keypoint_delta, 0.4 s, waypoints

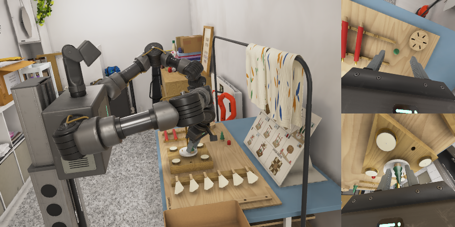R 35 576 1184, -34 89 30, -64 1 -77, 37. L 97 547 1535, -3 97 24, 98 -2 18, 69. Base. Camera 1407, -3 32 95, 99 11 0

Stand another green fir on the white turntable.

R532442439513509488513508488 L501539478470487533526484555 B500500500
